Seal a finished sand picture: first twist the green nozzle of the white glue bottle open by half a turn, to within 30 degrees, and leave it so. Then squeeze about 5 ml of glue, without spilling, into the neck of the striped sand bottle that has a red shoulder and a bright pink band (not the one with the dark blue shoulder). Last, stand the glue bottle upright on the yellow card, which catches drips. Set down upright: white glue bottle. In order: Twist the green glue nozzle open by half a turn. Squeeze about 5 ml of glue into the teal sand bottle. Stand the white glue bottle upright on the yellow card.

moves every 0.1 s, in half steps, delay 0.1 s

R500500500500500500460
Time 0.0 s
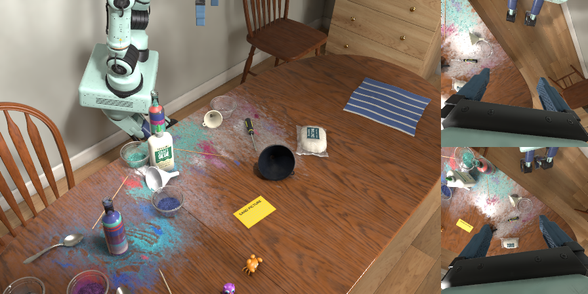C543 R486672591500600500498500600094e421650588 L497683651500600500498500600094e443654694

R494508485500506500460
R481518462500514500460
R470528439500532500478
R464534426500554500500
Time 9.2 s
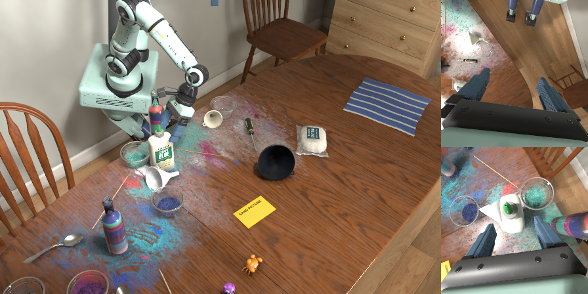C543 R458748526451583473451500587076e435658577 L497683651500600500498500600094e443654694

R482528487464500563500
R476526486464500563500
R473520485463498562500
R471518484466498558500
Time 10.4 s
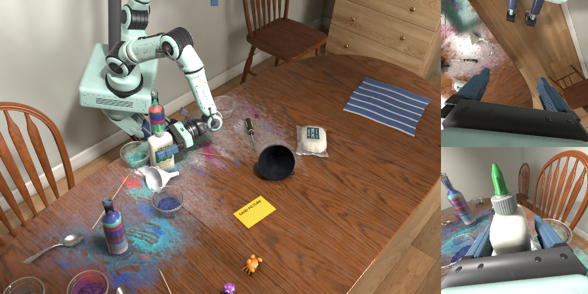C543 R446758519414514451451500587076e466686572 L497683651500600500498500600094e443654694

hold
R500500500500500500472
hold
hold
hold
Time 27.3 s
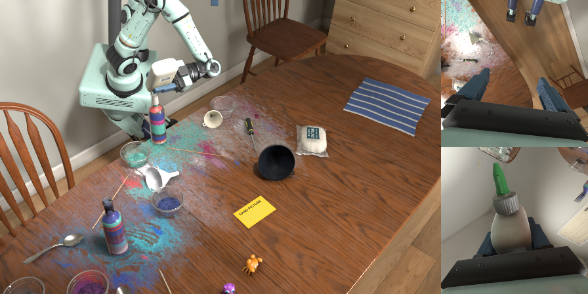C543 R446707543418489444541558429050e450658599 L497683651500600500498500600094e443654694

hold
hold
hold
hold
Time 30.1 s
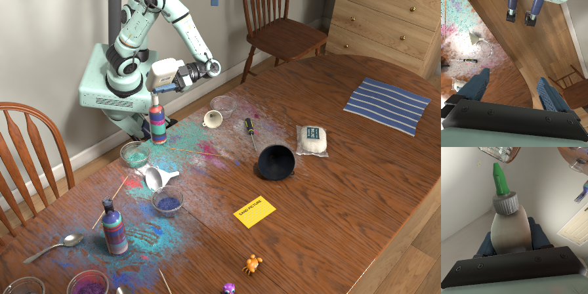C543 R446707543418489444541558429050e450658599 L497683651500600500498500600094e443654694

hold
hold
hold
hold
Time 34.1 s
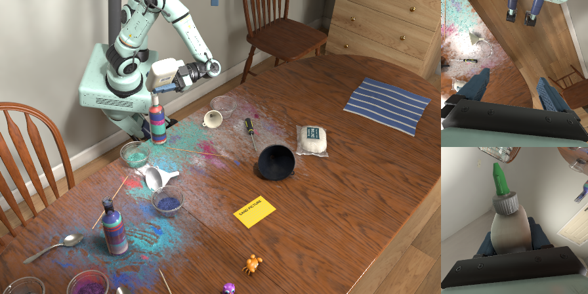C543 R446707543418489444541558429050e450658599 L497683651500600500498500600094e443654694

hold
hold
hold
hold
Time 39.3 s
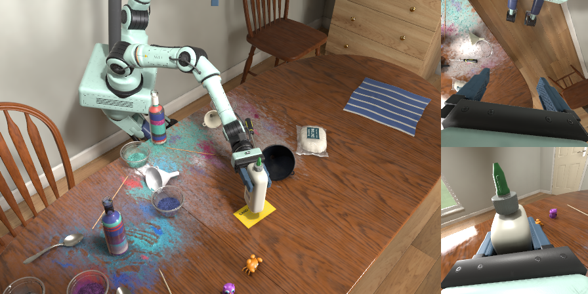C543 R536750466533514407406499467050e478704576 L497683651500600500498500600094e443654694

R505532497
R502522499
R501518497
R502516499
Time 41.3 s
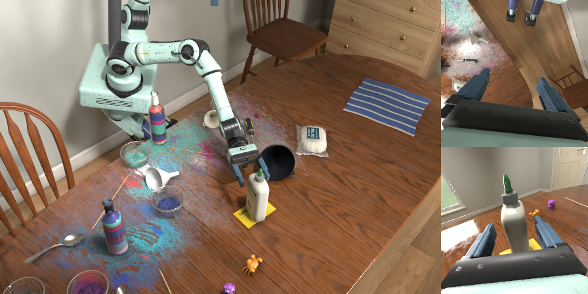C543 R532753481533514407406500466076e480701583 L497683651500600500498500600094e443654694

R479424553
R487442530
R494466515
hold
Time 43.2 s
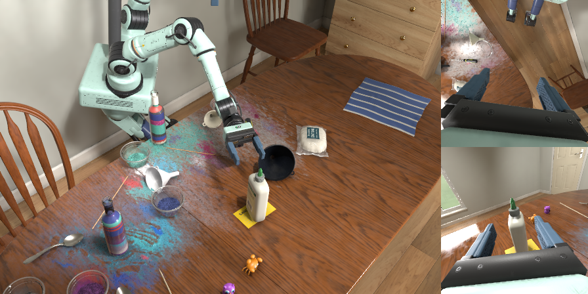C543 R528741490533514407406500467076e475684591 L497683651500600500498500600094e443654694

done
